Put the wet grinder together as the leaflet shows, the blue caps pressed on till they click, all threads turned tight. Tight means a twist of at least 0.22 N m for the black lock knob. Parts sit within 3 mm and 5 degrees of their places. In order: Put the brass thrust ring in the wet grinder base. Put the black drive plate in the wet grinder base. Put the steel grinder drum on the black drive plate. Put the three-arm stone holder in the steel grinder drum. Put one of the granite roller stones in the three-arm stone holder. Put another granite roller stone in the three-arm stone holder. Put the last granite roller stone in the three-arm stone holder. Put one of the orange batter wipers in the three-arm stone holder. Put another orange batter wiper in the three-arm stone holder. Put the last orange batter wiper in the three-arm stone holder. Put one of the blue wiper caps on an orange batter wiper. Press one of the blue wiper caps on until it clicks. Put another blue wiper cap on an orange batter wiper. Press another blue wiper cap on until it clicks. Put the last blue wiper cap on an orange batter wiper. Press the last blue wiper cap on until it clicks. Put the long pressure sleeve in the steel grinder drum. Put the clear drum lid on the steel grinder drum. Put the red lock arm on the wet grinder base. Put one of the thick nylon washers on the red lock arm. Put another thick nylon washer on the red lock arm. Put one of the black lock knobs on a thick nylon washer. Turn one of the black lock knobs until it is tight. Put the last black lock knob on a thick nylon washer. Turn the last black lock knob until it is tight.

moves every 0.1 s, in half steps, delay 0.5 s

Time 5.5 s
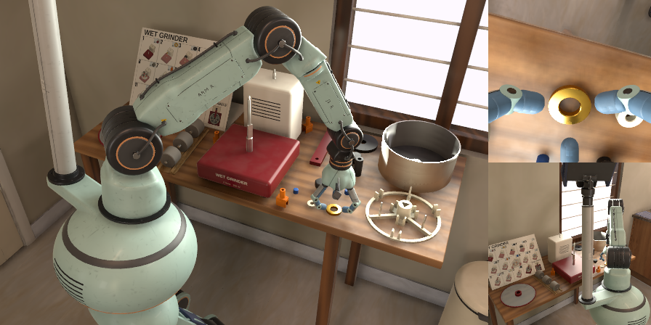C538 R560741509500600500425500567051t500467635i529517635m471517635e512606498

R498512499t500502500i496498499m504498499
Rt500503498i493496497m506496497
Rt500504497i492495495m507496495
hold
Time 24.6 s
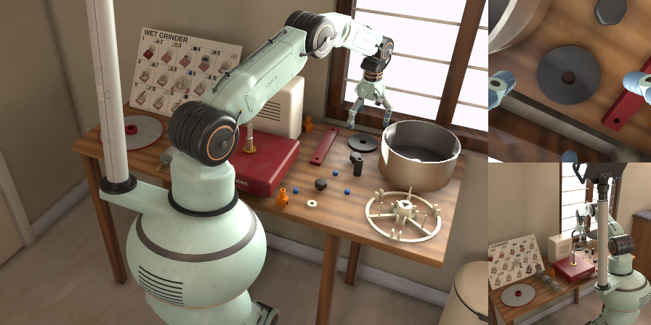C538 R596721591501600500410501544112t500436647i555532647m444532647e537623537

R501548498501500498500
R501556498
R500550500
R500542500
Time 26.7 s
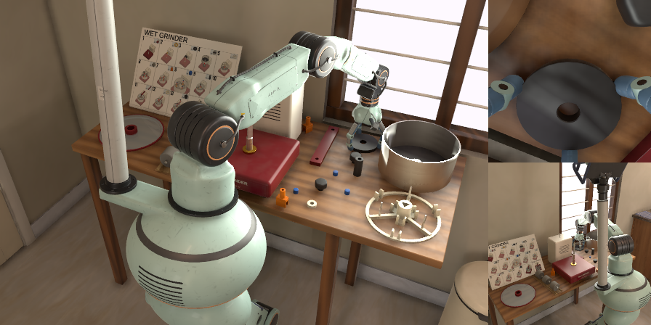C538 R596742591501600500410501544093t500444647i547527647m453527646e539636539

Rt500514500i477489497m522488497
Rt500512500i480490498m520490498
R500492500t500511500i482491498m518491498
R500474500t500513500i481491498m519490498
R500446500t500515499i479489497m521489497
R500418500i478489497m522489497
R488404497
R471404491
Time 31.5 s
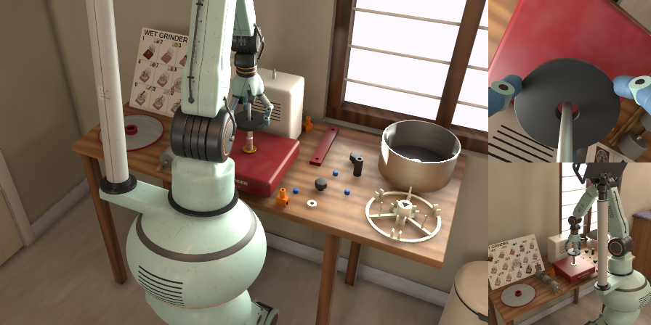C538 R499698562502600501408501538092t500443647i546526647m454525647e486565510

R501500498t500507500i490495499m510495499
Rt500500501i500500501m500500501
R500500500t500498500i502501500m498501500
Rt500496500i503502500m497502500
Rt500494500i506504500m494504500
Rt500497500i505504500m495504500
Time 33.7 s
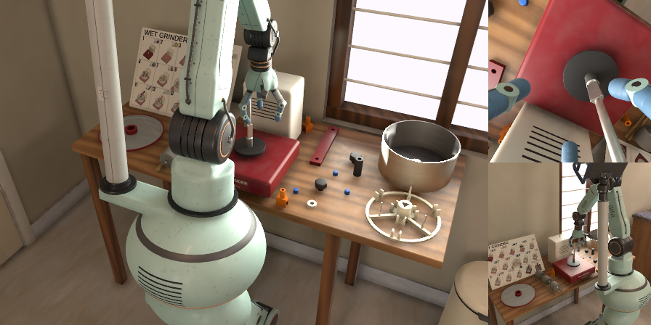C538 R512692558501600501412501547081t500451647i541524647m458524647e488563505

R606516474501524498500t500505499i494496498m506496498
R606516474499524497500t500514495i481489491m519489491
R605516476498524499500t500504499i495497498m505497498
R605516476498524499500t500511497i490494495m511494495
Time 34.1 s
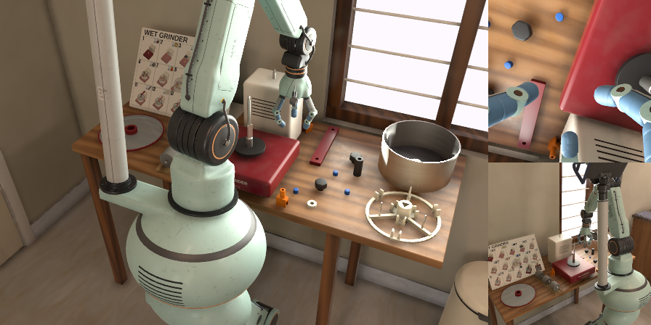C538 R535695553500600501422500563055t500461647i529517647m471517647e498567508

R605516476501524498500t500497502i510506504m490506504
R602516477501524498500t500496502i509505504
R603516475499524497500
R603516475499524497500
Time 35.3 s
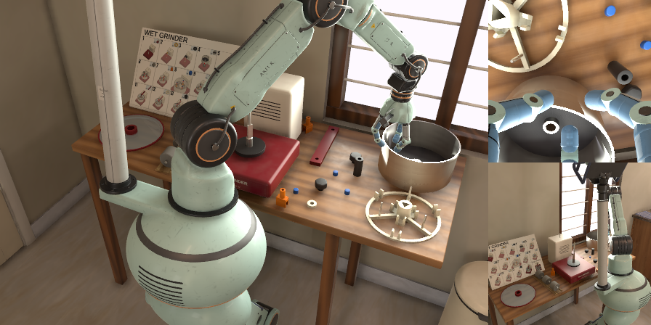C538 R604705536500600500467500594036t500474646i522513647m478513646e538592509

R526504493
R507500499
hold
hold
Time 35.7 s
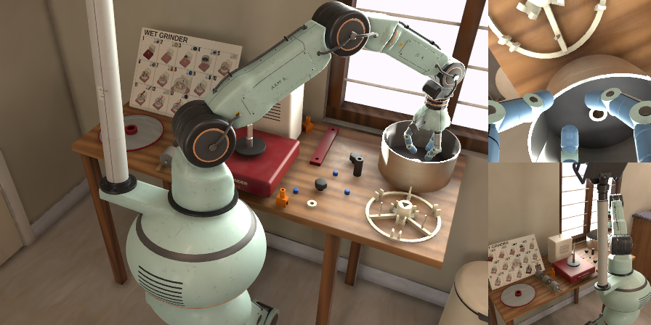C538 R626709530500600499483501599036t500474646i522513647m477513646e551608507

R502530501
R502558501498500499500t500505500i496498500m503498500
R501570503
R501566503t500505500i496497500m503498500
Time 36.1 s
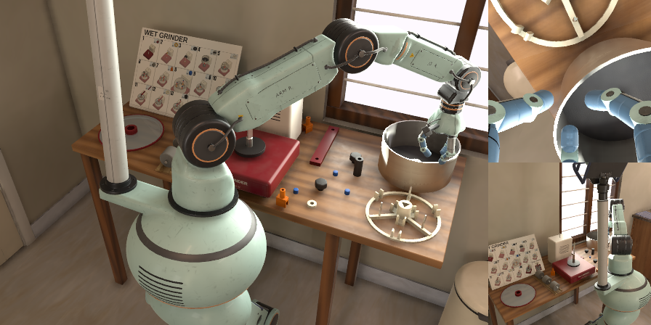C538 R633710528501600500489500599036t500474646i522513647m477513646e555615505

R500564500t500505500i496498500m504498500
R499562497i497498500
R500552500t500502500m504498500
R500542500t500504498i494496497m505497498
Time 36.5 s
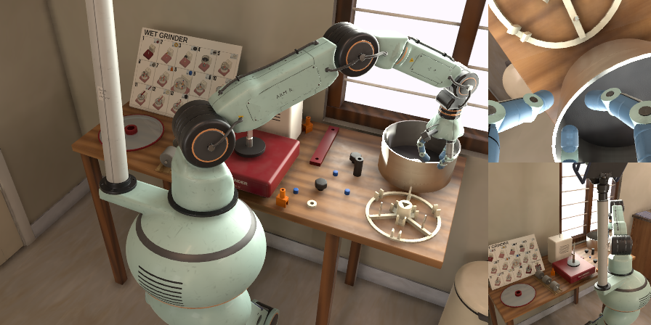C538 R633716528501600499489501599034t500475646i522512647m478513646e556618506

R500524500t500500501i499500500m501499500
Rt500499501
Rt500498501
Rt500505500i497498501m503498501
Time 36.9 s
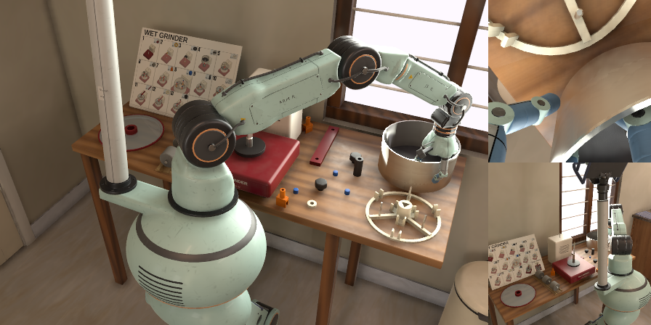C538 R633730528501600499489501599023t500482646i517510647m482510646e558627507

hold
Rt500506500i496497500m504498500
Rt500506500i495497500m505497500
Rt500505500i495497500m505497500
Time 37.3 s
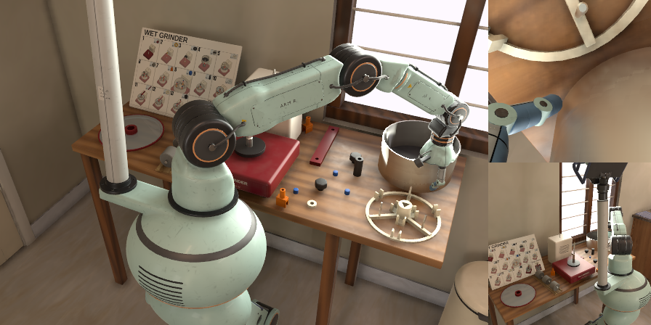C538 R633736528501600499489501599019t500482647i514509646m485509646e559631507

Rt500500499i494497500m505497500
Ri494496499m505497500
Rm506496499
Rt500515493i484489488m515491489
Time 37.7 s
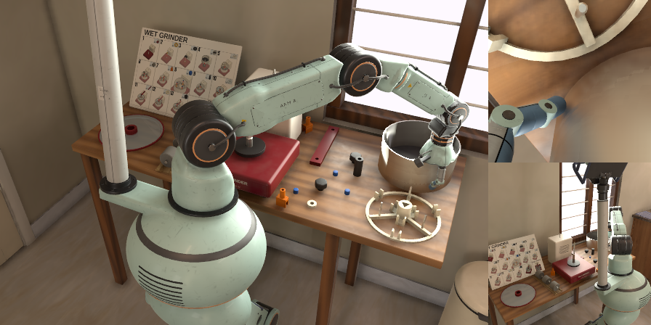C538 R633736528501600499489501599010t500488647i511507647m488507647e559631507

Rt500527484i471482473m528483474
Rt500534476i462477458m536479460
Rt500533476m535480462
Ri464478460
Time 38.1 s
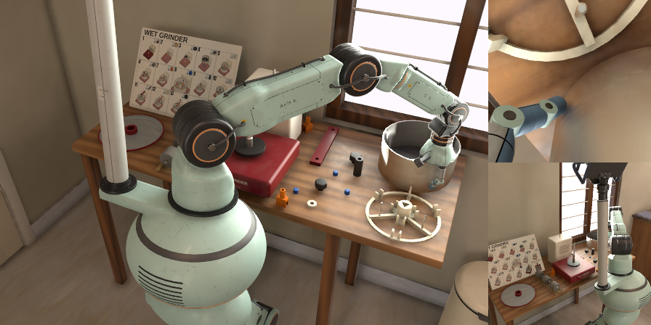C538 R633736528501600499489501599004t500488647i507505648m492505648e559631507

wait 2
R499494502516500502500
R499488502529500503500
R501480503529500503500
R501468503521500502500
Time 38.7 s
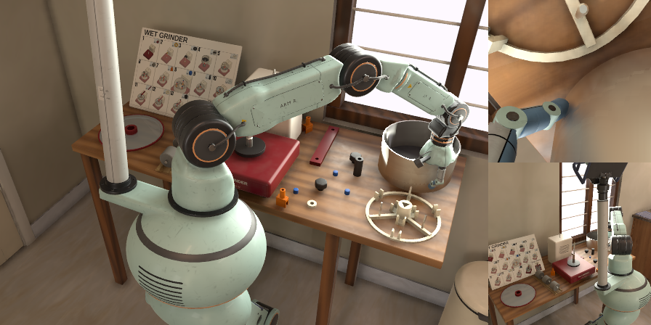C538 R633736528501600499489501599000t500491646i504504646m495504646e559631507

R499446502517500500500t500535474i465481463m534483465
R500422500i465482462m534484464
R494404500513498501500t500539472m534485466
R483388500512496503500
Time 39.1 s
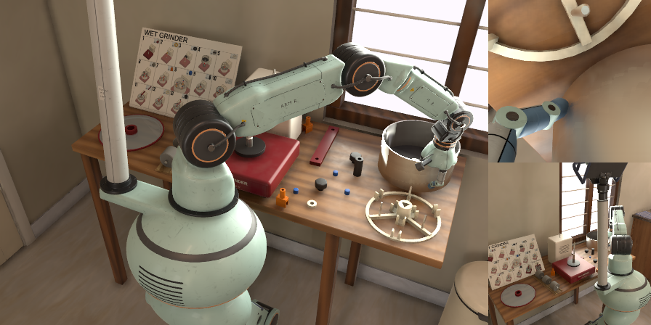C538 R633736529499599511489489599000t500490647i504503646m495502645e560629504

R464390503512492503500
R448406505512490503500
R435420506512486503500
R430424508512484503500
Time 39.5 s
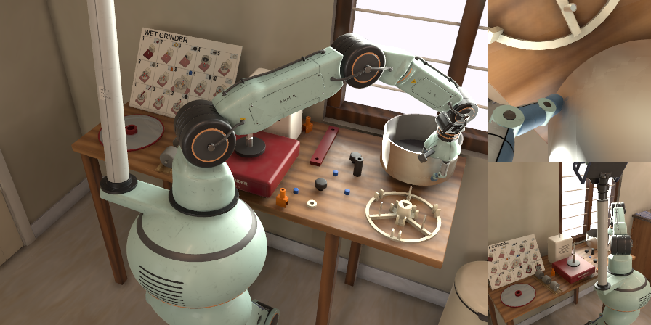C538 R633725529500599514489486598000t500485649i504499645m495498644e559623502

R425430508512484503500
R423434510511484505500
R423434510511484505500
R423432510511484505500
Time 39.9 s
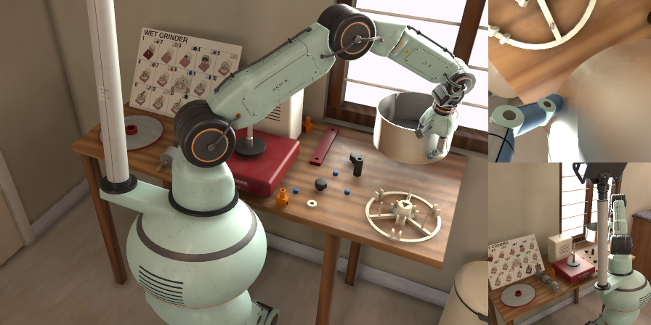C538 R624706530499599514483486598001t500485649i504499645m495498644e551606502

R421432509510482506500
R421432509510482506500
R423432508510484506500
R423434508510484506500
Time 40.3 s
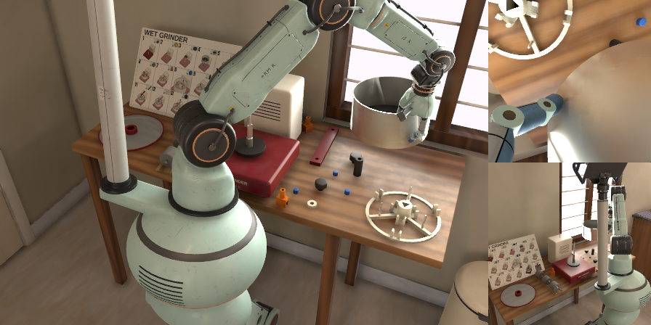C538 R608693533497599513471487595000t500485649i504499645m495498644e538589503

R421436509512482507500
R418438510512482507500
R416444511510484508500
R414452510510484508500
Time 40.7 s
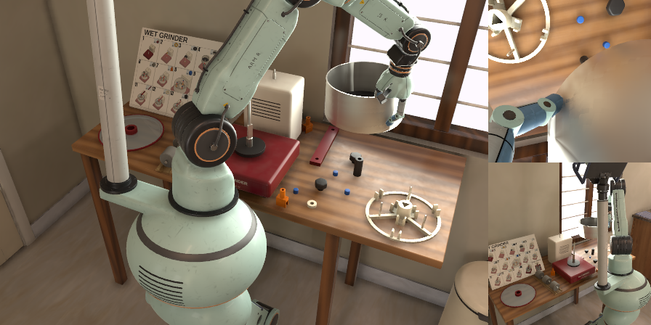C538 R590679535496599511458488590000t500485649i504499645m495498644e520574501

R412458510511482509500
R409464511511482509500
R407472512509484510500
R407478512509484510500
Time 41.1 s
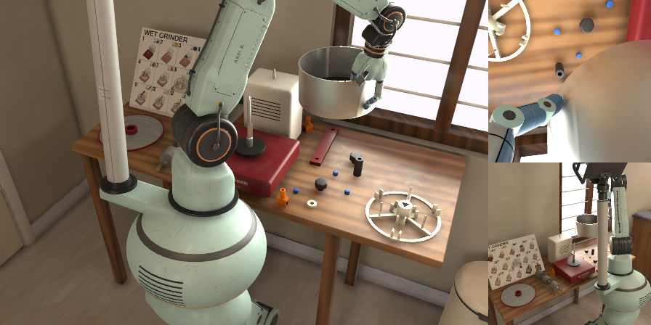C538 R575669537495599511448488584000t500485649i504499645m495498644e509567499

R407484510511484511500
R405488511511484511500
R407490510511484511500
R414490510508484512500
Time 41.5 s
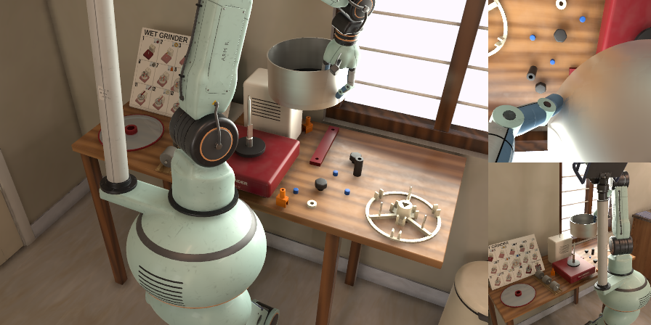C538 R555662540493599510437488577000t500485649i504499645m495498644e494561494

R432490507508488512500
R452490506508492512500
R475490503
hold
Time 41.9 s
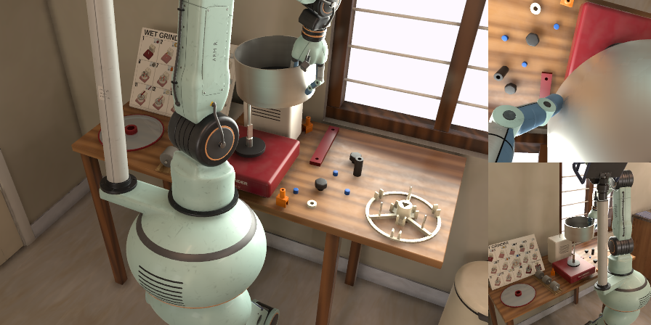C538 R534661543491599509428487568000t500485649i504499645m495498644e482558487

hold
R499506497512500518500
R497524497514500523500
R499540497512500518500
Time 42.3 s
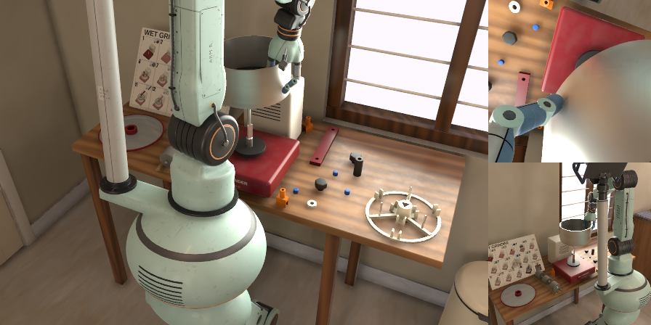C538 R521661545490599509423487562000t500485649i504499645m495498644e477557482

R500550500
R499556497
R497554497
R497554497
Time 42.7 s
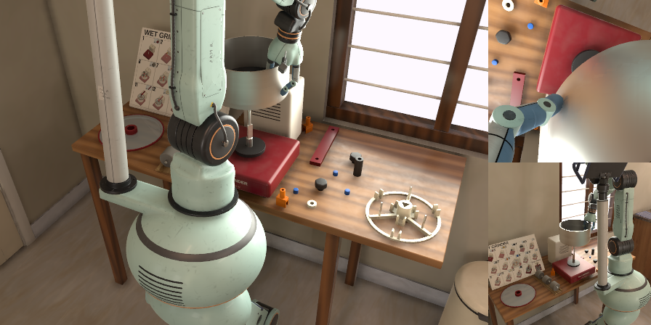C538 R520664545486598511423483562000t500485649i504499645m495498644e477557482

R499550497
R501540498
R499526497
R499508497
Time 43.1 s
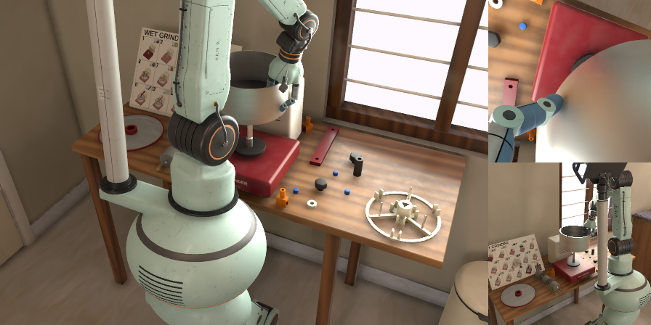C538 R520677545484598512424480561001t500485649i504499645m495498644e483559489

hold
hold
R500494496505500509500
R500500496503498508500
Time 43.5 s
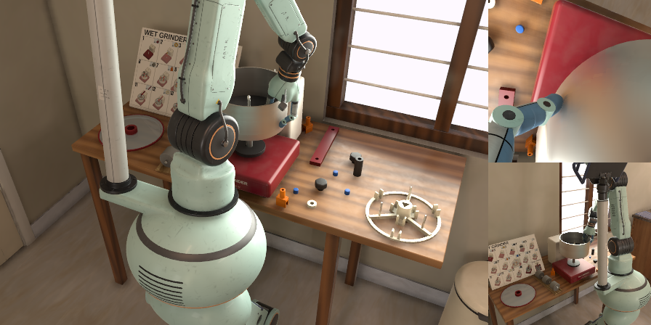C538 R520690545484598512423480561001t500484649i504499645m495498644e490561496

R499506497
R499510497505500509500
R499516497
R501522498
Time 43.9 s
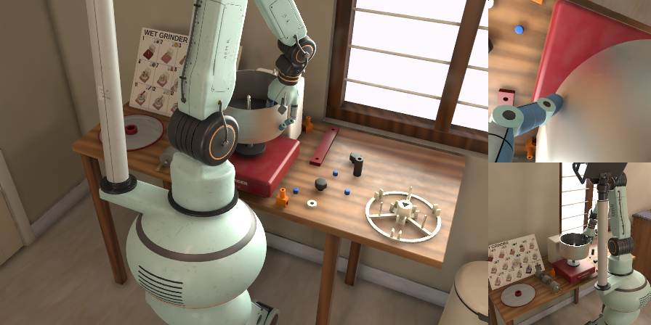C538 R520691545485598512423481561001t500485649i504499645m495498644e491562498

R502526496
R500524496
R500526496
R500524496
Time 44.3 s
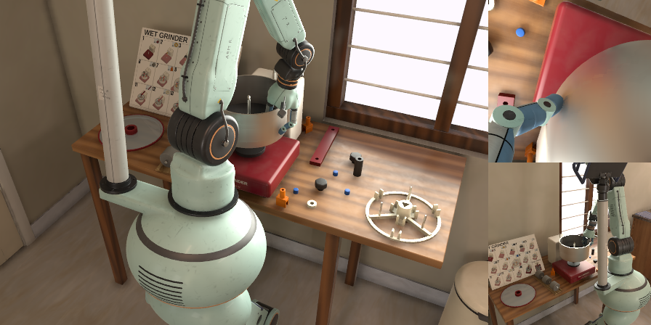C538 R520695545486598510423483561001t500485649i504499645m495498644e493563500

R502520496
R502516496
R501512498
R501506498
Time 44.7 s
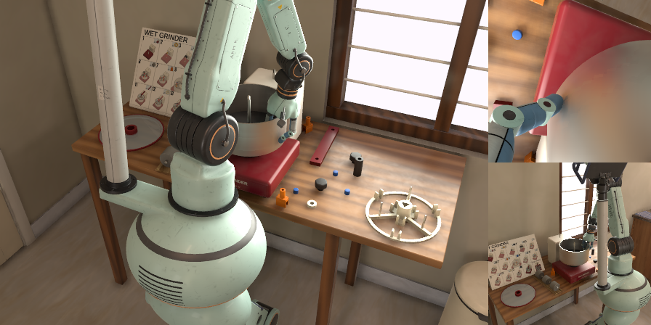C538 R520703545486598510423482561000t500485649i504499645m495498644e497566506

hold
hold
hold
R499496497497500497500t500522488i480490484m520491485
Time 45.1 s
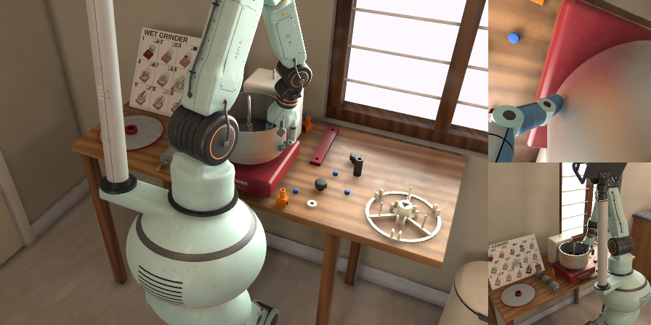C538 R520710545485598510423482561000t500485649i504499645m495498644e502569511

R501496498492500488500t500501500i499500500m501500500
R503494499490498487500t500497500i502500500m498500500
R504496502490500487500t500494500i503500499m497500499
R504496502495500491500t500490499i510505499m491504499
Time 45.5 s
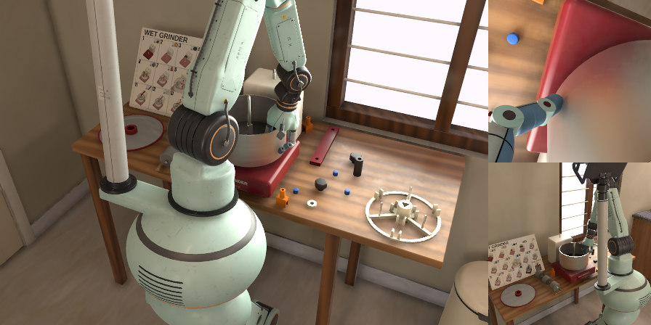C538 R520712545486599510423483561001t500485649i504499645m495498644e503570512

Rt500489498i518510499m483510500
Rt500493499i520511500m482512501
Rt500498499i512508501m484511501
Ri503503501m496504501
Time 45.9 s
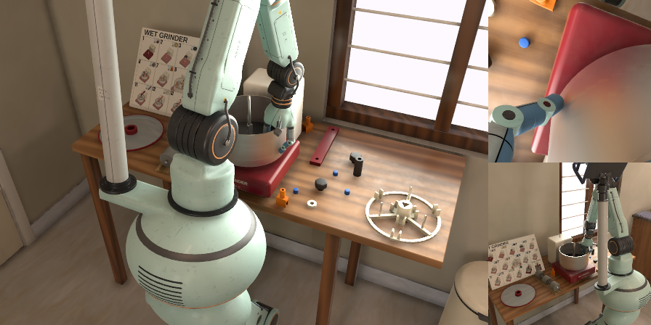C538 R520711545496600502421495562004t500484649i506503646m493501645e500570513

Ri498500501m502500501
hold
hold
hold
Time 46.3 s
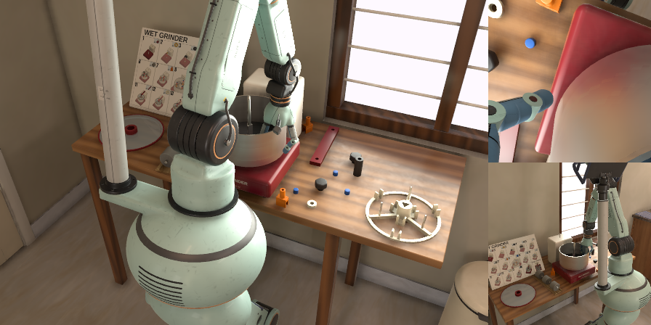C538 R521711545498600501421498562036t500473647i523512645m477512645e499570513

hold
R500468500
R500434500
R498412499
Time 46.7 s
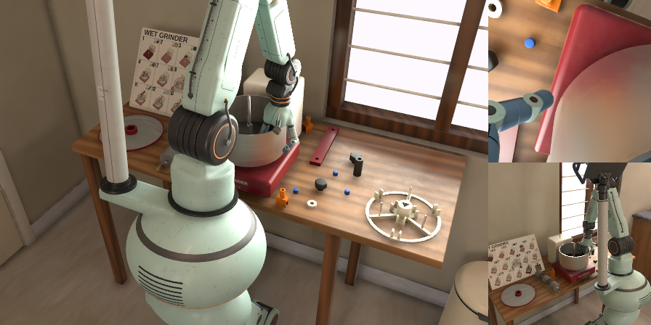C538 R521711545498600501421498562037t500474647i523513646m477513646e499570513

R501406498t500494500i505503500m495503500
R508404497t500493500i506503500m494503500
R521412491i505503500m495503500
R548446477
R577480464
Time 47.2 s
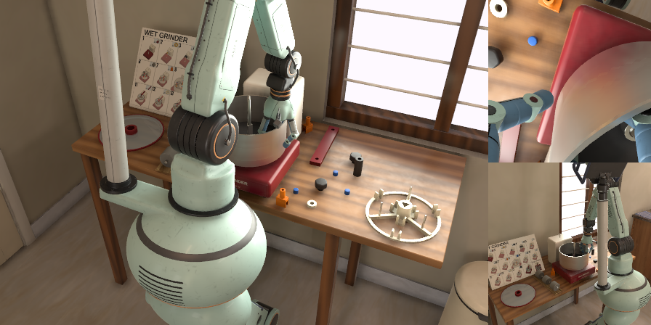C538 R521704545498600501421498562037t500474647i523513646m477513646e495566508

R590500459
R593504456
R591510457
R589516456
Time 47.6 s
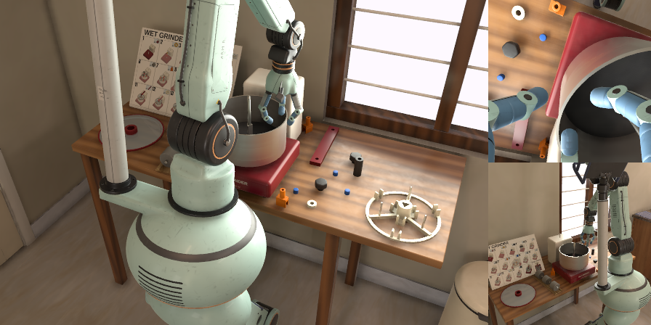C538 R523684544498600502421498562048t500467647i528516647m472516646e485560493

R591524457
R588532458
R586540459
R583546460
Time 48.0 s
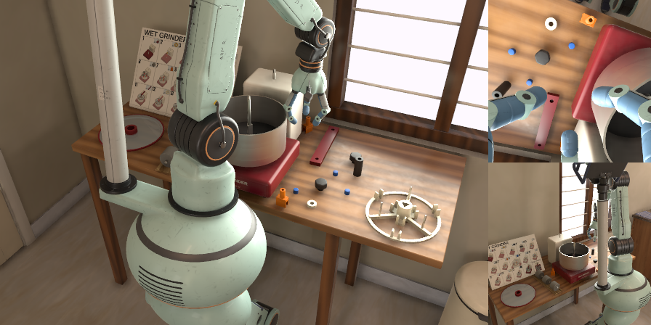C538 R541681535498600502421497562050t500467647i528516647m471516646e490561494

R578550463
R577554464
R578554463
R578554463
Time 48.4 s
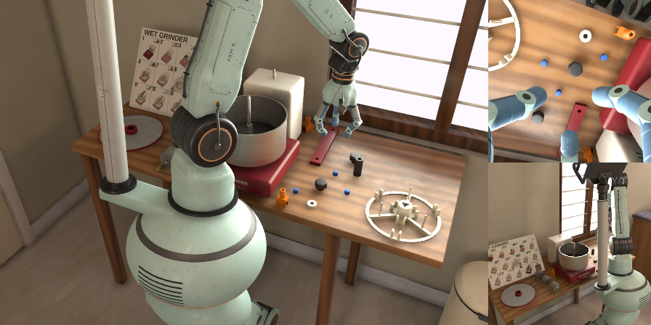C538 R560686525497600501421497562050t500467647i529516647m471516646e503565497

R576554462
R575554464
R572550467
R567546469
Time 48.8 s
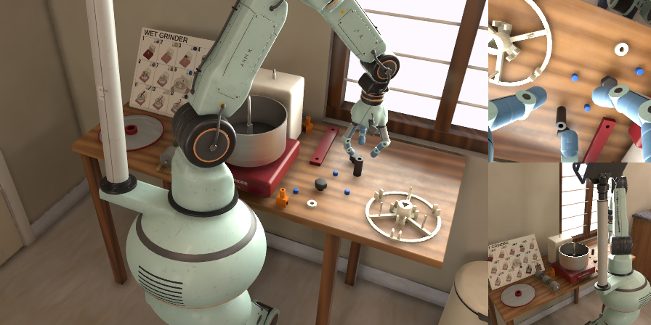C538 R578696517497600501421497562050t500467647i529516647m471516646e519573499

R554536474
R535524482
R516512492
R505504498
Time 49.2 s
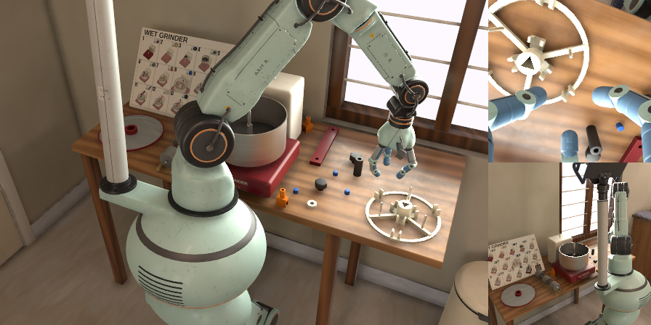C538 R595708508497600501421497562050t500467647i529516647m471516646e535584497

hold
hold
R499522502497500497500
R498544504496500494500
